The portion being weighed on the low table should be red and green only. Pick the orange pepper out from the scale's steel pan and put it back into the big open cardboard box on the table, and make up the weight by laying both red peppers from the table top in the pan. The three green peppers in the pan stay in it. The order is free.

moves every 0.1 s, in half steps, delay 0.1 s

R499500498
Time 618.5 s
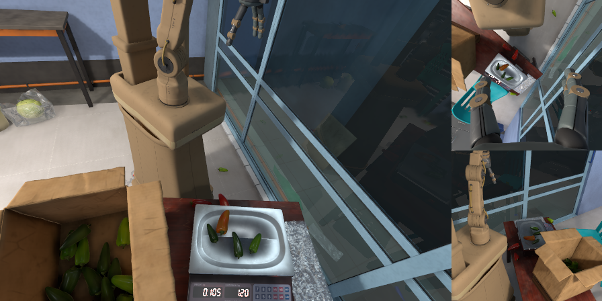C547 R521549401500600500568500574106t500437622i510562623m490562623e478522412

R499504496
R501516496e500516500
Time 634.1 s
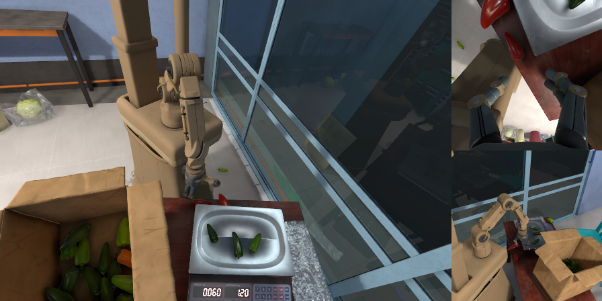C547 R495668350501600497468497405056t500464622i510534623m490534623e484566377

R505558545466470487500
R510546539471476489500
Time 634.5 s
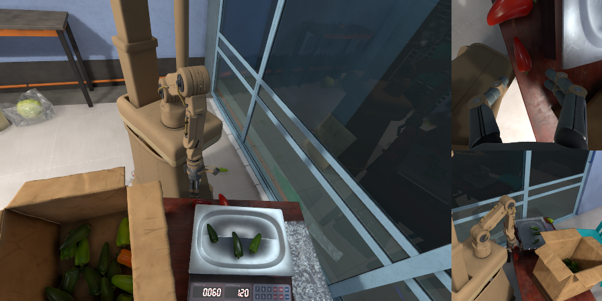C547 R497681360513596475488476404056t500464622i510534623m490534623e490573374

hold
hold
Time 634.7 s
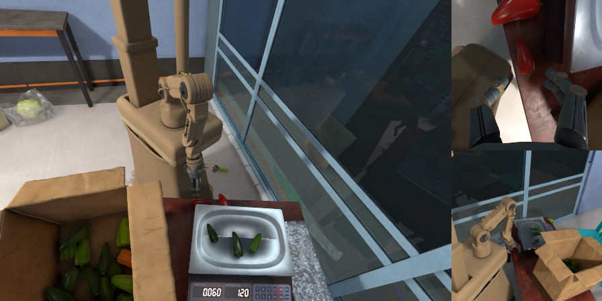C547 R497683361516594471492472404056t500464622i510534623m490534623e491576372

R501500497
hold
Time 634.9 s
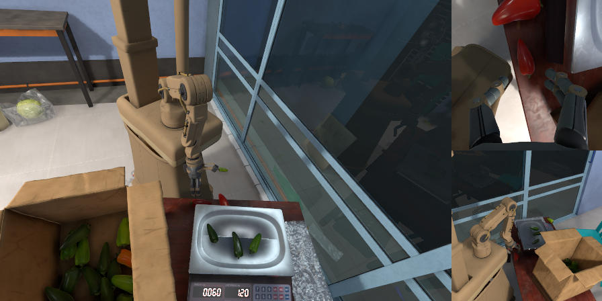C547 R497683361517594471492472404056t500464622i510534623m490534623e491576372

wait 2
R501502497
hold
R499500498
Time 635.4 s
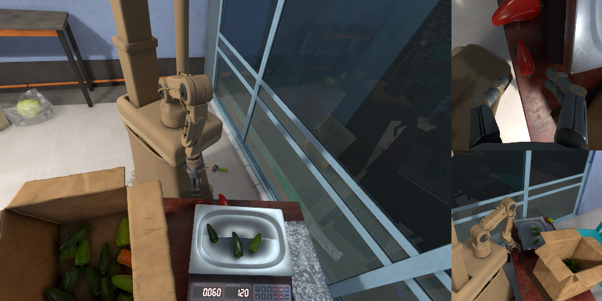C547 R498683361517594471492472404056t500464622i510534623m490534623e491577372

hold
R499502498t500499500i500501500m500501500
R502512493504496505500
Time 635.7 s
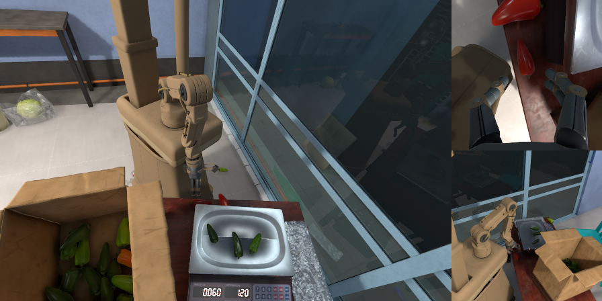C547 R498683361517594471492472404056t500464622i510534623m490534623e491576372

R502524489507492508500
R505538485512488510500m500501500
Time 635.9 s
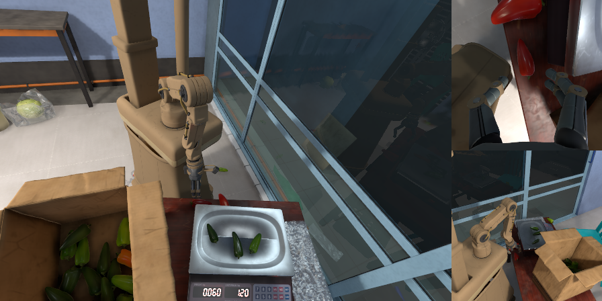C547 R498685360515595473495473404057t500464622i510535623m490535623e492577371

R507550483515486514500
R505550483512490510500
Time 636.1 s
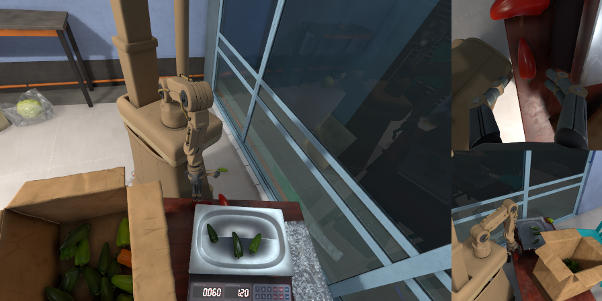C547 R498690359512597479501478402057t500463622i510535623m490535623e492580370

R504544488506494506500
R503536490
